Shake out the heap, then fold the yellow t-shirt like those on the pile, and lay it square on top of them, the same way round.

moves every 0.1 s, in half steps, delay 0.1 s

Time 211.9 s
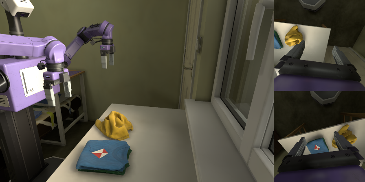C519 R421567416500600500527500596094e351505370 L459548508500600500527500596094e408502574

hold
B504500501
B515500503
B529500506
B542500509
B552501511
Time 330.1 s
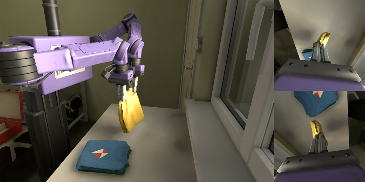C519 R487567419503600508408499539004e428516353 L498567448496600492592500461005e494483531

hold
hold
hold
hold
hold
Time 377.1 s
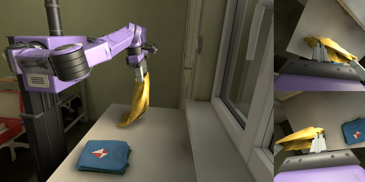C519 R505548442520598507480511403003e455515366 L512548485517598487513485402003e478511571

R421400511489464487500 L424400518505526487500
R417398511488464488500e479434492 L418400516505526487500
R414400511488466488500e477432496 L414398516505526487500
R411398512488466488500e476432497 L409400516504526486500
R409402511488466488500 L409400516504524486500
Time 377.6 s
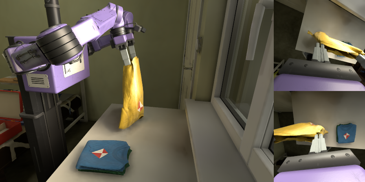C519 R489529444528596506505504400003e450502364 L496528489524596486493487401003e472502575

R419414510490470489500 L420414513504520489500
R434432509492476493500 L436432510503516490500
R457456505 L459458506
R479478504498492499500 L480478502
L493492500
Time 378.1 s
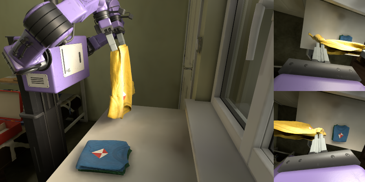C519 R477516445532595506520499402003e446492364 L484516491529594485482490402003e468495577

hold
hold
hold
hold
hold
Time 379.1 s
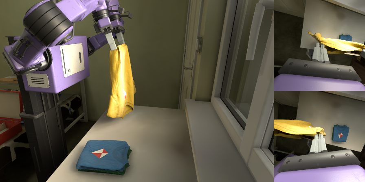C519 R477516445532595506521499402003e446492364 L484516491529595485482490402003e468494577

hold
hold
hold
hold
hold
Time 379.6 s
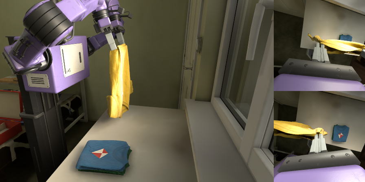C519 R477516445532595506521499402003e446492364 L484516491529595485482490402003e468494577

hold
hold
hold
hold
hold
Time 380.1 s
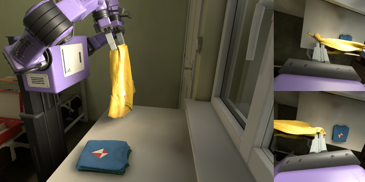C519 R477516445532595506521499402003e446492364 L484516491529595485482490402003e468494577

hold
hold
hold
hold
hold
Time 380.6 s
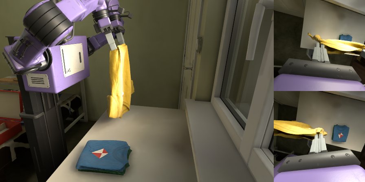C519 R477516445532595506521499402003e446492364 L484516491529595485482490402003e468494577

hold
hold
hold
hold
hold
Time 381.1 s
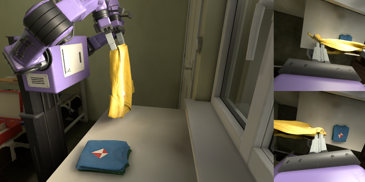C519 R477516445532595506521499402003e446492364 L484516491529595485482490402003e468494577

hold
hold
hold
hold
hold
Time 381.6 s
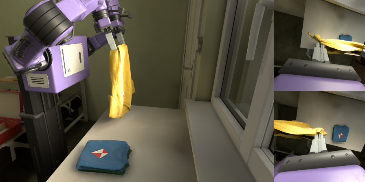C519 R477516445532595506521499402003e446492364 L484516491529595485482490402003e468494577

hold
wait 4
R499498495 L501500505
R497498489 L501500510
R498498485 L502500513
R498500485 L502498513
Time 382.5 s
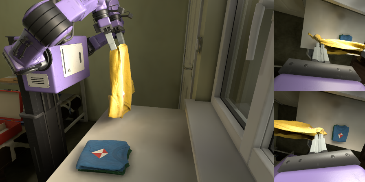C519 R477515444532595506521499402003e445492363 L484516491529595485482490402003e467495578

L501498510
hold
hold
hold
hold
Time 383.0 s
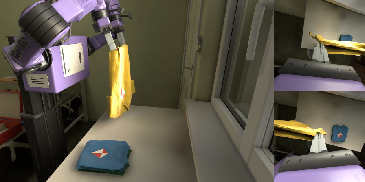C519 R476516443532595506521499402003e445493362 L484516493529595485482490402003e466495579

hold
hold
hold
hold
hold
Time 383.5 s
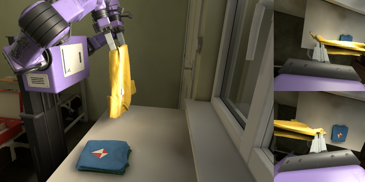C519 R476516443532595506521499402003e445493362 L484516493529595485482490402003e466495579

hold
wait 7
R499500495 L501500505
R498500492 L502500508
R497500489 L502500513
R497500489 L500500512
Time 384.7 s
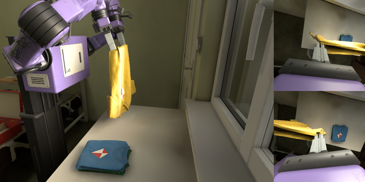C519 R476516442532595506521499402003e444493361 L484516494529595485482490402003e466496580

L501500510
Le502508501
hold
R499500497
hold
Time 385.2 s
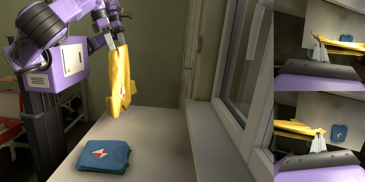C519 R476516441532595506521499402003e443494361 L484516495529595485482490402004e465497580

R499498497
hold
hold
hold
hold
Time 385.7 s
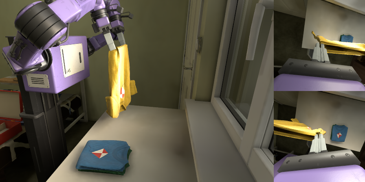C519 R476515441532595506521499402003e443494361 L484516495529595485482490402004e466497580

hold
hold
hold
hold
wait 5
R586460489e525502524 L585460479
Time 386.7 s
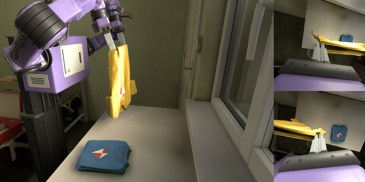C519 R476515441532595506521499402003e443494361 L484516495529595485482490402004e466497580

R645426487e544494552 L643426471
R582420538e535460570 L580420522
R462450580e507432562 L461448572
R372504519e459468475 L373502517
R361542433e422526400 L362542434
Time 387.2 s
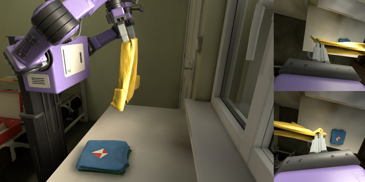C519 R487506446531595506521500402003e447487369 L495506498528595485482490402003e464494580

R467532427e466540433 L469534428
R600498481e536518529 L600496481
R691464558e590490622 L691462558
R620476560e555492572 L621478563
R474510501e477508468 L476514505
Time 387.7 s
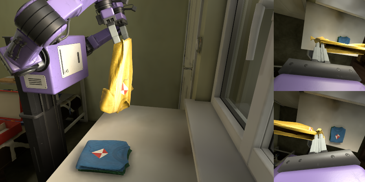C519 R491506441530595507521501402003e450490371 L499506492528595486482491402003e469495576

R359538436e421522394 L364540440
R356554433e442522418 L360550435
R414562465e485516475 L416554469
R477550500e519504516 L479544504
hold
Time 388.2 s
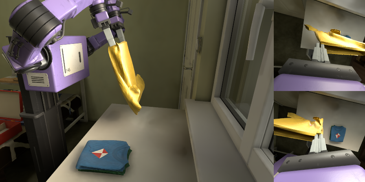C519 R475512437534594506521499402003e441494359 L483512489530594485482491402003e469493575

hold
hold
hold
hold
hold
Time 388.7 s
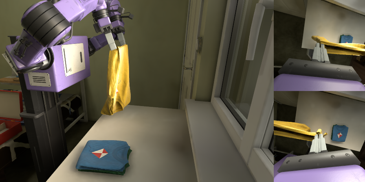C519 R476515443532595505521498402003e444494361 L484516494529594484482489402003e466496579

R504500498
hold
L500500512
R497498501
R499498497
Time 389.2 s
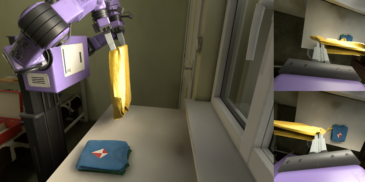C519 R476515442532595506521499402003e444494361 L484516494529595485482490402003e467496579

R501498503
R501498510
hold
hold
hold
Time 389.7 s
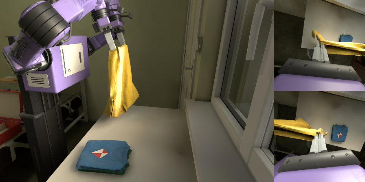C519 R476515443532595506521499402003e445493362 L484516493529595485482490402003e467496579

hold
hold
hold
hold
R500500500
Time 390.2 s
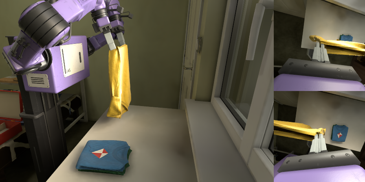C519 R476515443532595506521499402003e445493362 L484516493529595485482490402003e467496579

hold
hold
hold
hold
hold
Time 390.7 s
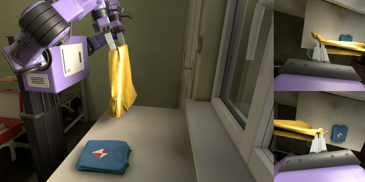C519 R476515443532595506521499402003e445493362 L484516493529595485482490402003e467496579

hold
hold
hold
hold
hold
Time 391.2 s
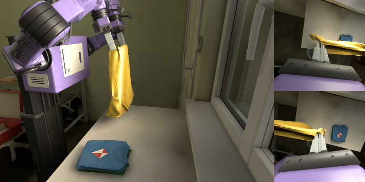C519 R476515443532595506521499402003e445493362 L484516493529595485482490402003e467496579

hold
hold
hold
hold
hold
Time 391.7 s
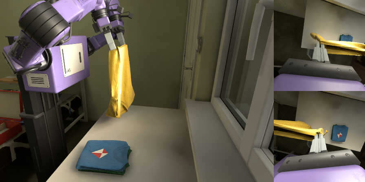C519 R476515443532595506521499402003e445493362 L484516493529595485482490402003e467496579

hold
hold
hold
hold
hold
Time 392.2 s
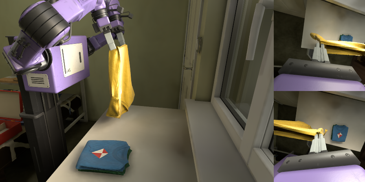C519 R476515443532595506521499402003e445493362 L484516493529595485482490402003e467496579

hold
hold
hold
hold
hold
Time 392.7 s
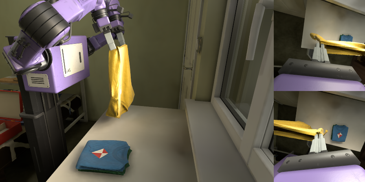C519 R476515443532595506521499402003e445493362 L484516493529595485482490402003e467496579

hold
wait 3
B492500500
B477500500
B461500500
B452500500
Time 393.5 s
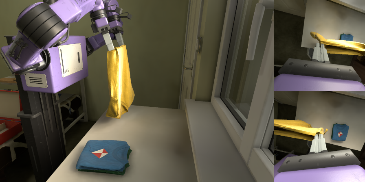C519 R470516444531595506521499402003e436493364 L478516494528595485482490402003e458496580

B450500500
B456500500
B469500500
hold
R514504497499500502500
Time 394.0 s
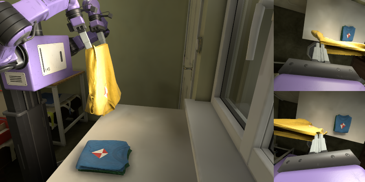C519 R447515449533594506521499402003e417493368 L455515499529594485482490402003e439496584

hold
hold
hold
hold
hold
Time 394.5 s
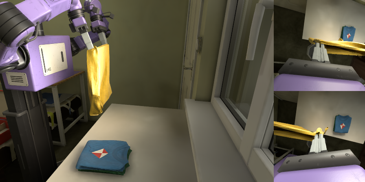C519 R449515448532595505521498402003e418493368 L457515499529595485482490402003e440496584

hold
hold
hold
hold
hold
